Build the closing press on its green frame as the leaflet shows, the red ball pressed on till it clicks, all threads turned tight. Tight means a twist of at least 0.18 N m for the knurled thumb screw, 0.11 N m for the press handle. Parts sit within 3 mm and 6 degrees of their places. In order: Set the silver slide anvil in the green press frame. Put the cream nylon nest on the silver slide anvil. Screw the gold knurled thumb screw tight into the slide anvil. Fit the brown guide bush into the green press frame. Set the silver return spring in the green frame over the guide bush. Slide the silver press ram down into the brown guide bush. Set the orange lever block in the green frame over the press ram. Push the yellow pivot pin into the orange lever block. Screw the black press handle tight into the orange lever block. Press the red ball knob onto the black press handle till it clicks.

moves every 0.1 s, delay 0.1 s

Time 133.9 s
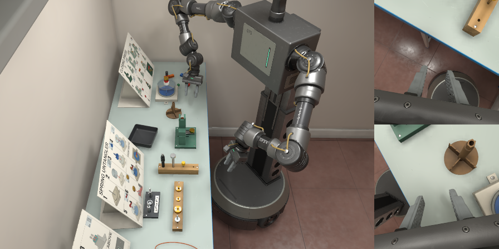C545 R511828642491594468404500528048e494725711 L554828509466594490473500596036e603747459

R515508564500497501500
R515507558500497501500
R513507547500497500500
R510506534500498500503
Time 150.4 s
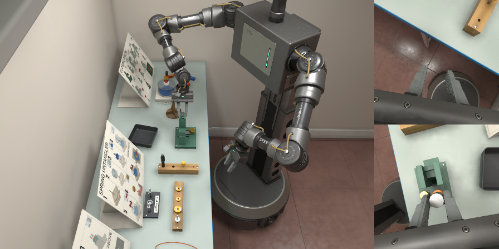C545 R499811580500594467400500500034e470724654 L554828509466594490473500596036e603748459

hold
R500499501 L498500500
R500491503 L489499501500502501500
R500483506e496483505 L476499502500505503503
R499476510500502499500e497478507 L459498504501510505500
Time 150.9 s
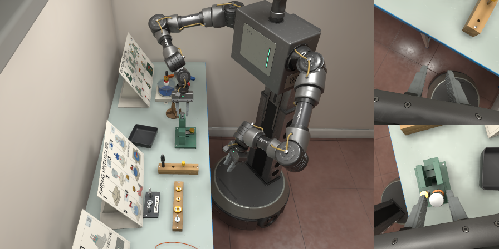C545 R499810581500594467400500500038e470724654 L552828509466594491474500597036e602748459

R497477516502505498500 L447498507501514507500
R492485531504510497500 L438497511500518510500e487502506
R489497547505515495503 L435496515500519512500e484503508
R491510560506518494500 L436495516499518512500e479502511
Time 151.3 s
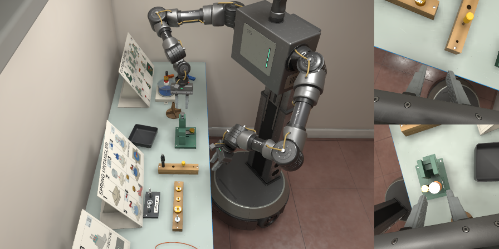C545 R498801587500595469400502507038e469715660 L533828511457590498492498600039e598748461

R497517566506518495500 L441494515499515510500e476502513
R502520567505516496500 L454496512499511508500e480502512
R506519566505515496500 L467498507499507506500e485502509
R508518566505515497500 L483499504
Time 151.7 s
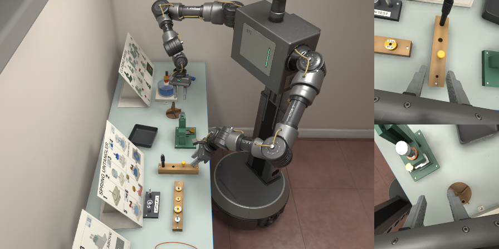C545 R496807612500597476405508531041e474716682 L510826517446584507513499599039e589749466

R508517566505515497500 L494499501500501502500
R506516568505514497500
R505515567505514498503
R502515567505514498500
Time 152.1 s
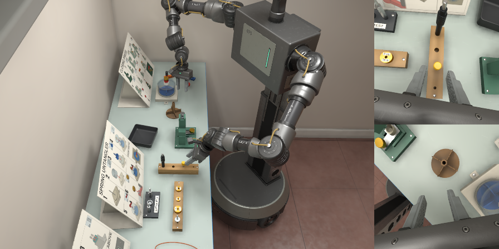C545 R499814639500598482414509550041e487717705 L505826518443582509516500599039e588749467

R498516566505514498500
R493516565504513498500
R489516565504513499500
R482516564504513499500
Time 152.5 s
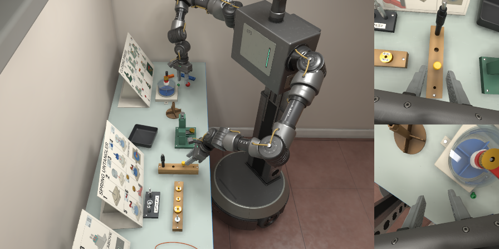C545 R498820666501599488426508566044e502713722 L505826518443582509516500599039e588749467

R477517561504513499500
R470519558504513499500
R465521553504512500500
R460521548504511500500
